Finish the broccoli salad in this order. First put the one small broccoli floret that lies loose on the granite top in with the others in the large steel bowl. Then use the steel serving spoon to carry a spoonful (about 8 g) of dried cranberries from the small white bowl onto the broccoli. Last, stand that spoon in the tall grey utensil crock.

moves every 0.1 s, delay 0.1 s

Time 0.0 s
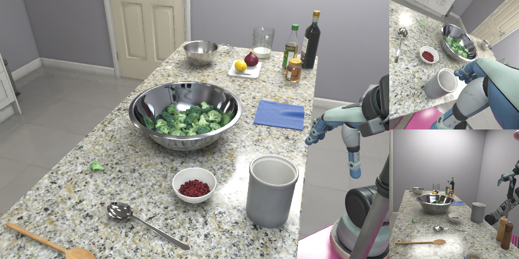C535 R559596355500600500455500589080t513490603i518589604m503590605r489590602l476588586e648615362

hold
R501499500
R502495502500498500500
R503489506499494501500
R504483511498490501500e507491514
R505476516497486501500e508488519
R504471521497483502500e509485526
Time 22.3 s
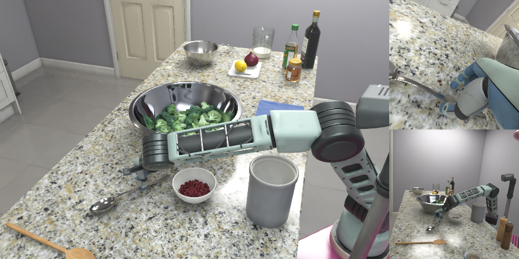C535 R458681429490599497459498591017t513518604i513560605m505537563r492534555l482533550e579616402

R502505500
R501505499
R501504500
R501504500
R501504500
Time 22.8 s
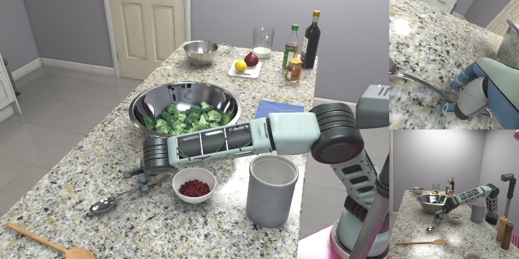C535 R459684429490599497460498592017t513518604i513560605m505537563r492534555l482533550e579617401

R501505500
R501499500
hold
hold
hold
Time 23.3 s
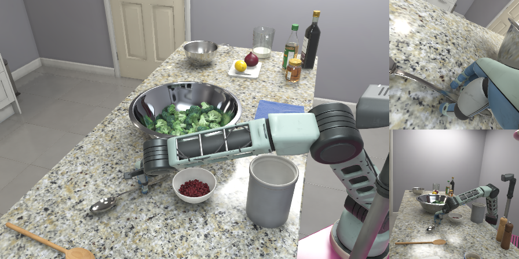C535 R459685429490599497460499592018t513518604i513560605m505537563r492534555l482533550e578617401

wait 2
Rt500502500i500498500
R501500499t500505499i500496499m500500499
R501501499t500508499i500493499m500500497r500500498l501500498
Rt500508499i500494499
Rt501507499m500500497r500500497l501500498
R501500501t501506499i501497499m500500497l500500498
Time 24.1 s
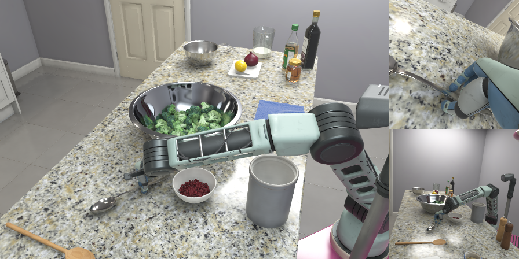C535 R459685429490599497460499592009t513524604i513553604m505537560r492534553l482533548e578617401

Rt500505499i500497499r500500498l500500498
Rm500500497r500500498l500500498
Rt500503500i500498500r500500498l500500498
Rm500500498r500501498
Rt500503500i500498500l500501499
Ri500497500m500501499r500501499l500501499
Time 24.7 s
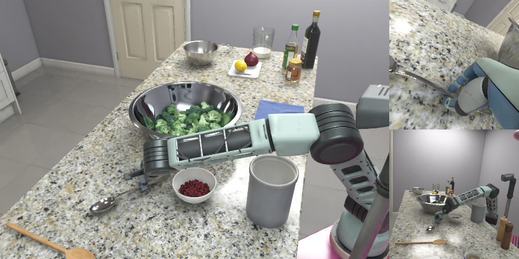C535 R459685429490599497460499592002t513528603i514550604m505537555r492534549l482533545e578617401

Rt500504499r500501499
Ri500497499
Rt500505499i500497499
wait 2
Rt501513496i502488496
Rt503524489i505477489m500499501
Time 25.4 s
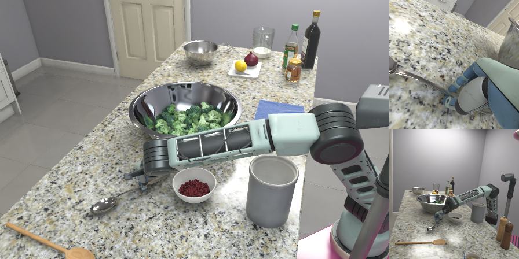C535 R459685429490599497460499592001t513530603i513549604m506538554r492535549l482534544e578617401

Rt504528484i506474484m500499500
R501496499m500500499r500501499l500501499
R501486499t501496502i499505502m500500508r500499507l501499506
R501473500t503508497i501492497m500500506r500499505l501499505
R501462500t505521489i504480488m500500502r500500502l500499502
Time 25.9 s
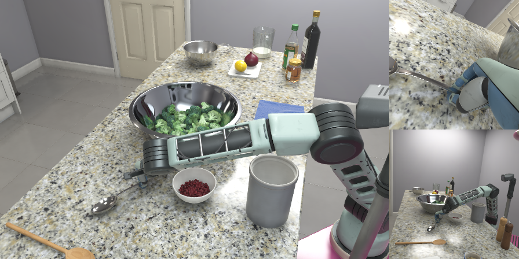C535 R459683429490599497460498592000t511537601i514544603m506537556r492535550l482534545e579616401

R501457500t504520489i504480489m500500497r500500498l500500498
R501461499t503515493i503486493
R501469499t504518492i503483491m500500497r500500498l501501498
R501482500t505521489i504480488r500500498l500501498
R502492500t506524486i505477485m500500497r500500498
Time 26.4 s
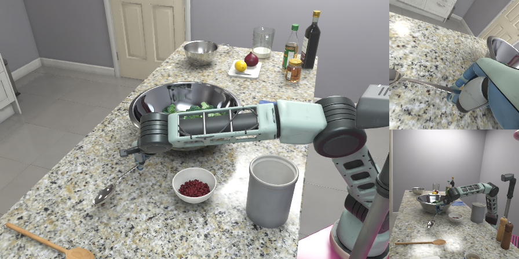C535 R458664429490599497460498592000t510537602i514543603m506537557r492534551l482534546e581614404

Rt507526484i505474483r499500498l500500498
Rr499501498
R501498500500499501500m500501499l500501499
R501496500502495501500i504480486m500501499r500501499l500501499
R503493499503490501500t509519488i503487491r500501499
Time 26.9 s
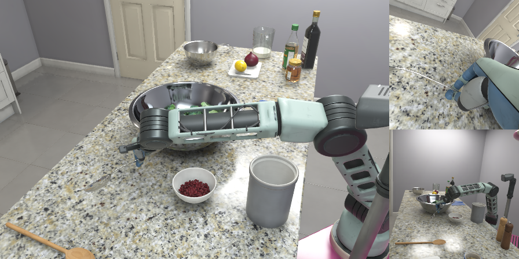C535 R459663429490599497460498592000t508545598i516533598m506537553r491535548l482534543e581614404

R504490499504486501500i503487492
R505488499505483502500
R505488499506482502500
R504488499506482502500t509517490i503486490
R504488500506482502500
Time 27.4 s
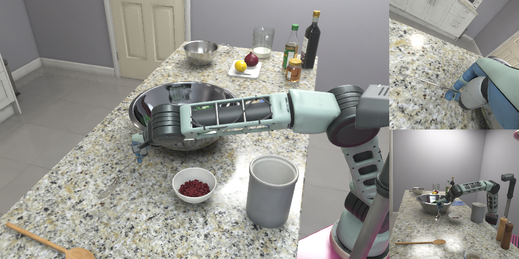C535 R460658429488599503437490577000t508546597i516533599m506538553r491536547l482535543e589608408

R505487500506482502500t510518489
R505487498506482502500i503487491
R504487499505482502500
R504488499505481502500
R505488499506482502500t510519488
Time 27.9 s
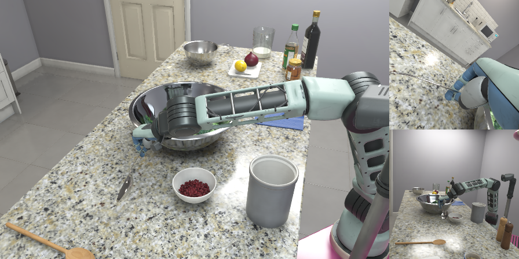C535 R461652429482598510416480550000t509546598i516533599m506538553r491536547l482535543e597603414

R505488499506482503500
R504487500506482503500t511519487
R504487500507483503500
R504486500508484504500
R504485500510485506500t511518488i504485489
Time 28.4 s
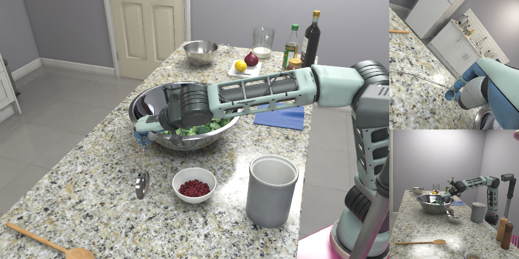C535 R463646429474595515406471517000t509546598i516533599m506538553r491536547l482535543e605599422

R503484500510485507500
R503484500511486508500
R503484502511488509500
R502484501512489510500
R501484502512490510500i503486489
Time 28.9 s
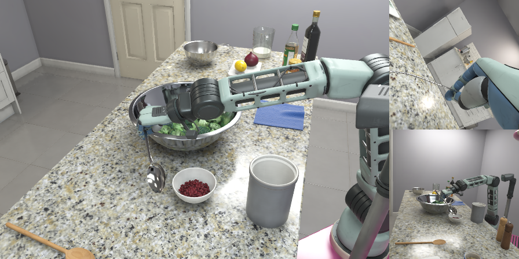C535 R464638430456587524410459485000t509546598i516532598m506538553r491536547l482535543e611597426

R502485502512491511500
R502484502512491511500
R502484501513490511500i503487490
R501485503512491511500
R501485502512491511500
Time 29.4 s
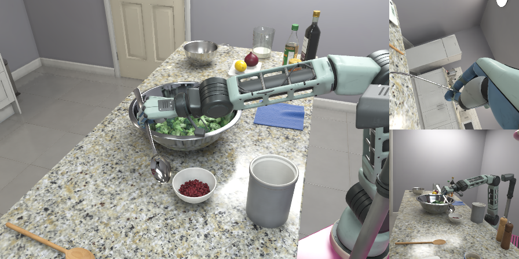C535 R463629432436569533424449459000t509546598i517531597m506538552r491536547l482535543e617596429

R502485502512490511500
R502484503513490511500t510517489
R504486504513491511500
R514491507512494509500
R527495512511497506500i503488491
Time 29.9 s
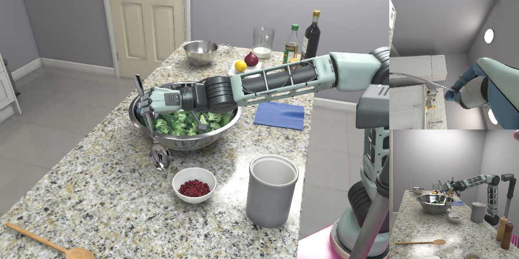C535 R463621434418545534444449435000t510546598i517531597m506538552r491536547l482535543e619595432

R535502514507502501500
R539508515503507497500
R541512515501509495500
R539513514501509495500
R534511512500508495500
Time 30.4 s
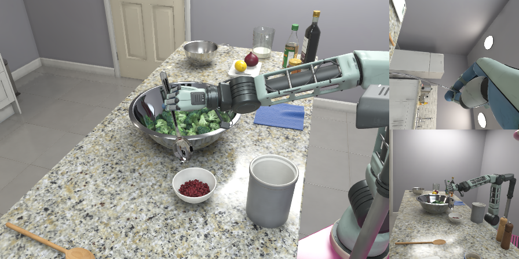C535 R481623442419540544441456432000t510546598i517531597m506538552r491536547l482535543e636593431

R527508509500507496500
R516504504
R505501501
R500500499500500499500
R500499499
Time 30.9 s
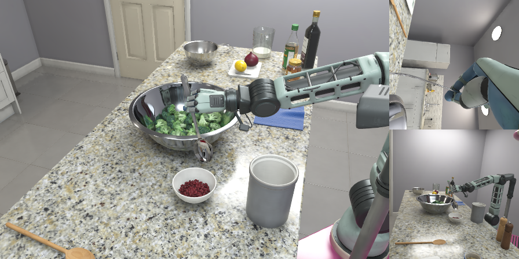C535 R493627446426543551433459438000t510546598i517531597m506538552r491536547l482535543e646593429

hold
hold
R500502498498499504500
R499505498496497509500
R497510498495496512500
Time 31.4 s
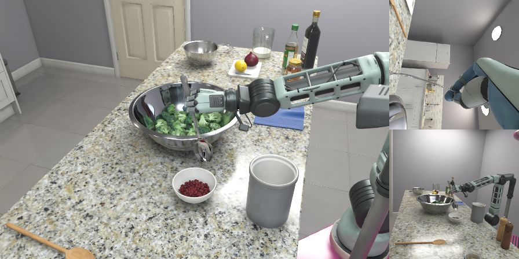C535 R493627446425543550434457438000t510546597i517531597m506538552r491536547l482535543e646593429

R497513497495495513500
R498519498496496509500
R500523499498498505500
R500524499
R500522498
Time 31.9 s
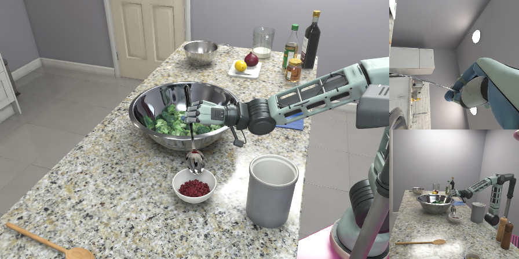C535 R491636445415532542447442438000t510546597i517531597m506538552r491536547l482535543e640593431

R500518495499500500500
R501515493497500500500
R501514493494501500500
R501514495491501501500
R502514499487501502500
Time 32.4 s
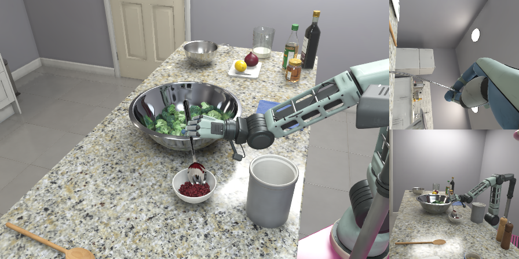C535 R491646443415533541447439441000t510547597i517531597m506538552r491536547l482535543e635593431

R503513503484501502500
R504513505483501502500
R504512506483501503500
R505513505483501503500
R504512504483501503500
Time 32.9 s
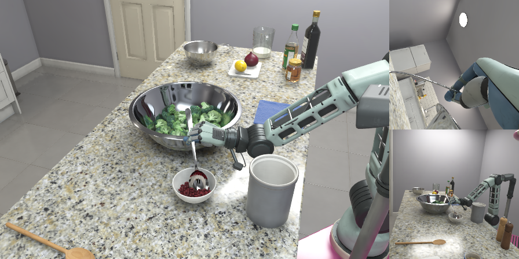C535 R493654444414540532449423461000t509547597i517530597m506538552r491536547l482535543e631593432

R503508502486501503500
R502505501489501502500
R502502499494500501500
hold
hold
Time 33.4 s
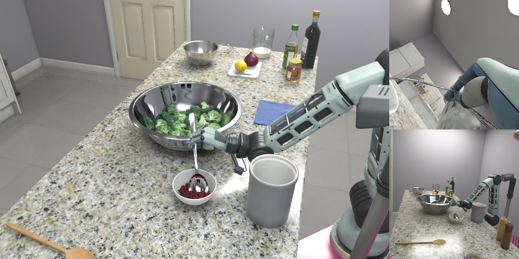C535 R494658445413543523452414481000t509547597i517530597m506538552r491536547l482535543e628594433

hold
Rt509514492i502491494
Rt509508496i501497498
R500499499
Ri501496498
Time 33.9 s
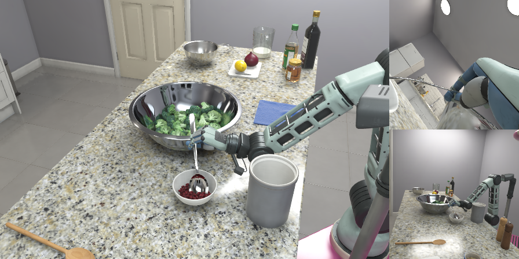C535 R494658445413543523453414481000t509546598i517531597m506538552r491536547l482535543e627594433

Rt509510495
hold
hold
Ri501494496
hold
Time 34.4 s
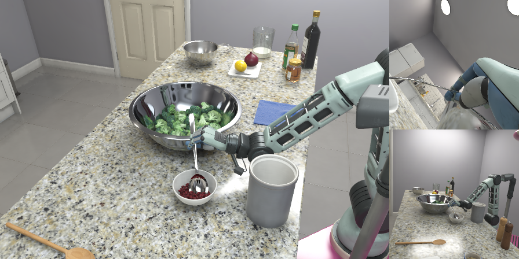C535 R494658445413543523453414481000t509545599i516532598m506538552r491536547l482535543e627594433

Rt510514492i502492494
Rt510517489i502489492
Rt511519486i503487490
Rt511519487i503488491
R501500499499500500500t510518488
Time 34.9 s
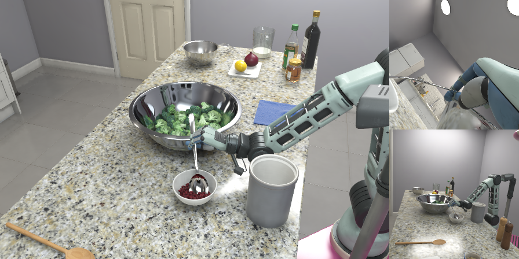C535 R494658445413543523453414481000t509546598i517530597m506538552r491536547l482535543e627594433

Rt510517489
hold
hold
hold
hold
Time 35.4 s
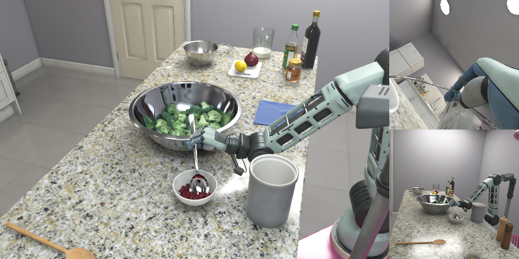C535 R494659445413543523453414481000t510547597i517530597m506538552r491536547l482535543e627594433

hold
hold
hold
hold
hold
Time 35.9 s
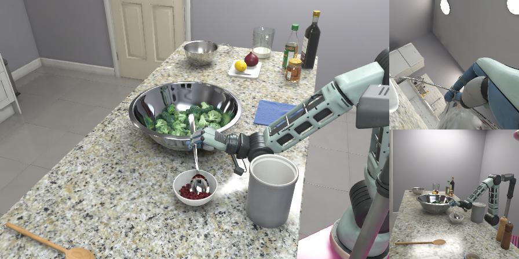C535 R494659445413543523453414481000t510547597i517530597m506538552r491536547l482535543e627594433

hold
hold
hold
hold
hold
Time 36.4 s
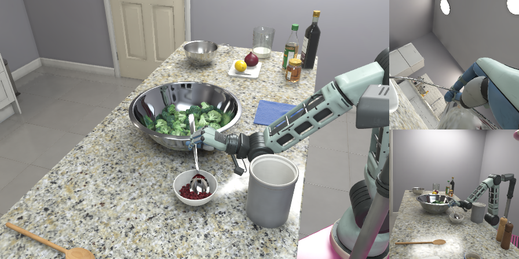C535 R494659445413543523453414481000t510547597i517530597m506538552r491536547l482535543e627594433

R499500496496500500500
R498500493491501501500
R499498495487501501500
R499495500485501500500
R499491505487500500500
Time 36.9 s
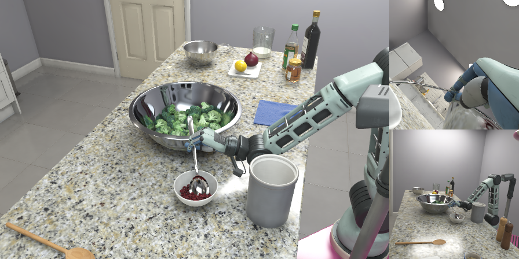C535 R493659443412545518453412492000t509547597i517529596m506538552r491536547l482535543e626594433

R498488508488499501500
R498487509487499501500
R497488508484499500500
R497490507483499500500i502490493
R498491506482500500500
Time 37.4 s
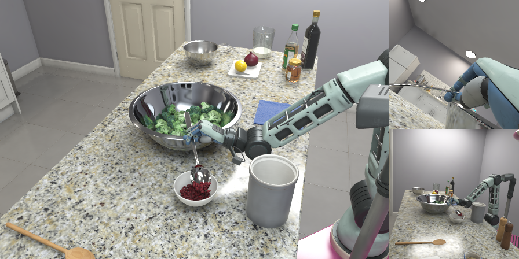C535 R492654447412547505454412514000t509547597i517529596m506538552r491536547l482535543e629594433

R499491504482500499500
R499490504481500498500
R499489504481500498500
R500489504482500498500
R500490504485500498500
